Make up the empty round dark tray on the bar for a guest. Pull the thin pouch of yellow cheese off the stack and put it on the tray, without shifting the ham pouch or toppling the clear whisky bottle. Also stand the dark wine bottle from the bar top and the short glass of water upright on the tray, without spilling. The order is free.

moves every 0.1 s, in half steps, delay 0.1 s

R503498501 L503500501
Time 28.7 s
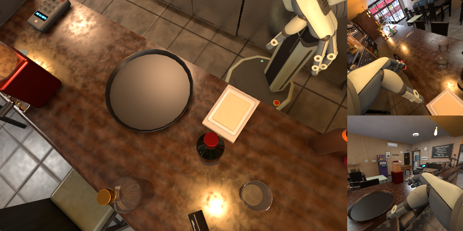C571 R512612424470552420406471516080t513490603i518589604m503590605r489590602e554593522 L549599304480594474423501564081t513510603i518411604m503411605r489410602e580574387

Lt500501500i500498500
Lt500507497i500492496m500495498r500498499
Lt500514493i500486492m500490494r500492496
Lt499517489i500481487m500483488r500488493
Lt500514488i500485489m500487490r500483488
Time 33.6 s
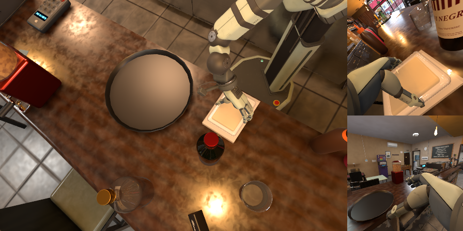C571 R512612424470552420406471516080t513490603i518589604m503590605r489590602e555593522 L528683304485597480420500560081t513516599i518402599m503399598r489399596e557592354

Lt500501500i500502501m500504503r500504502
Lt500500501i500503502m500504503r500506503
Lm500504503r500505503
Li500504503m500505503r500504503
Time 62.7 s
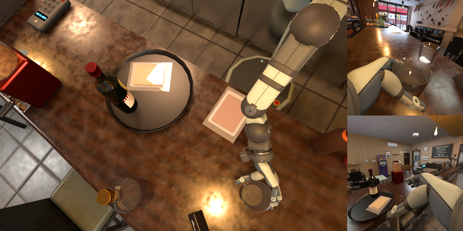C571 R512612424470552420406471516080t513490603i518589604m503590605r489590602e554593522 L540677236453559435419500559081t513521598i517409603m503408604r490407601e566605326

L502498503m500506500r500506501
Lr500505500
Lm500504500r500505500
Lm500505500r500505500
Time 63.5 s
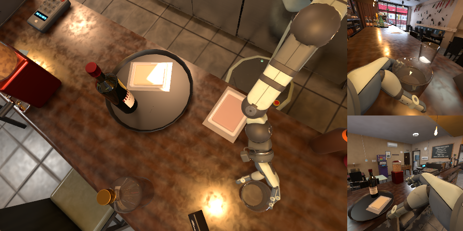C571 R512612424470552420406471516080t513490603i518589604m503590605r489590602e554593522 L540677236453559435419500559081t513522597i517410604m503420605r490420602e566605326

Lt500498500i500504501m500501500r499500500
Lt500486506i500512503m500505500r500498500
Lt501472510i500520504m500510500r500498500
Lt502464509i499524503m500514499
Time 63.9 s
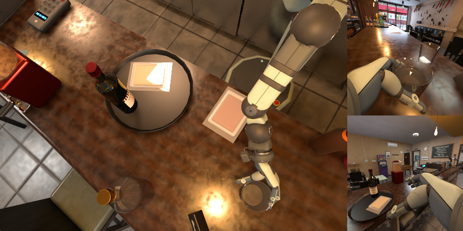C571 R512612424470552420406471516080t513490603i518589604m503590605r489590602e554593522 L540678236453559435419500559081t512519598i517416606m503421605r489421602e566605326

Lm500515498
Lt503470504i500523502m500517498r500501500
Li500523502
L499494503t503472503
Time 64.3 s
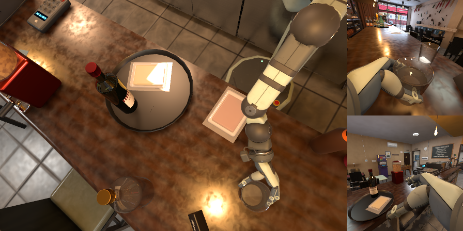C571 R512612424470552420406471516080t513490603i518589604m503590605r489590602e554593522 L540678236453559435419500558075t513509603i517420607m504424605r489421602e566605326

L501484504t501472502i499521501
L503470508
L508454509
L509446511
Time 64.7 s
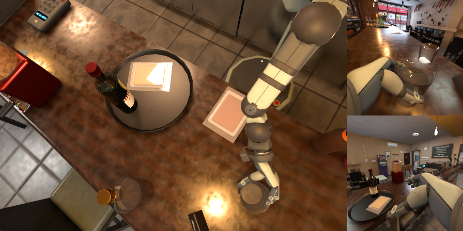C571 R512612423470552420406471516080t513490603i518589604m503590605r489590602e555593522 L539674236453559435419500559074t513510603i517421607m503425606r490422602e567601328

L508448512
L507458510t500472502
L504476507
L502490503
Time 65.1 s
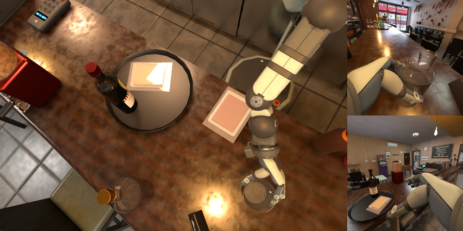C571 R512612424470552420406471516080t513490603i518589604m503590605r489590602e555593522 L541665238453559435419500559074t512510603i517422607m503425605r490422602e570596330

Lt501473502
L502494503
hold
Lt501474502
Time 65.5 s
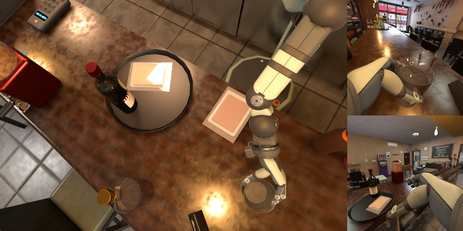C571 R512612423470552420406471516080t513490603i518589604m503590605r489590602e554593522 L540665238453559435419500559074t512510603i517422607m503425605r490422602e570596330

L504492507
L503492508
Lt500475503m501514499
hold
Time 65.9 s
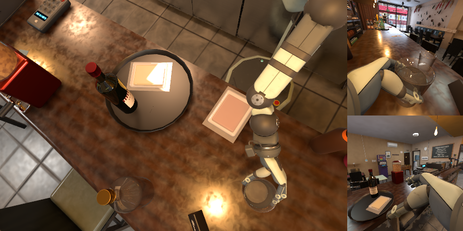C571 R512612424470552420406471516080t513490603i518589604m503590605r489590602e555593522 L541665238453559435419500559074t512510603i517422607m503425606r490422602e570596331

hold
L492494517500506500500
L479494530500512500500
L465494545498516501500t502475503
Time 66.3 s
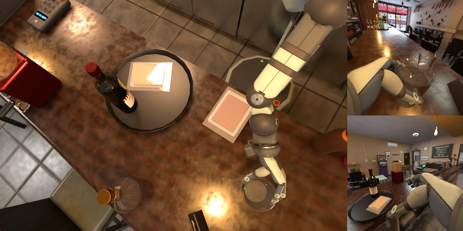C571 R512612423470552420406471516080t513490603i518589604m503590605r489590602e554593522 L539665240451559436421500561075t510510603i517422607m503425606r490422602e570594332

L452494555498520501500
L445496562500524500500
L445496562500526500500e485488529
L444496563500526500500e485490529
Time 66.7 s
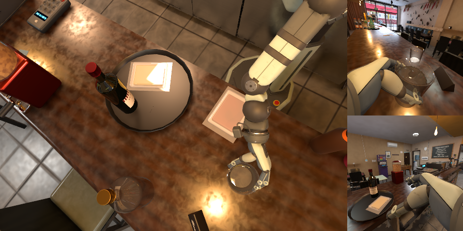C571 R512612424470552420406471516080t513490603i518589604m503590605r489590602e554593522 L527665252441559445432500573075t511510603i517422607m503425606r490422602e569591338

L444496563500524500500
L442496565500526500500
L441496563500526500500t503475503
L441496563501526502500
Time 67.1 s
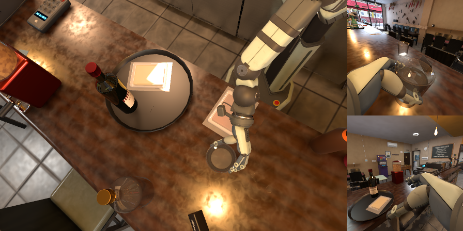C571 R512612424470552420406471516080t513490603i518589604m503590605r489590602e554593522 L513665265432559457447500585075t511510603i517422607m503425606r490422602e567589343

L442496565501526502500
L442496562500526500500
L444498561500526500500
L442498562498526501500
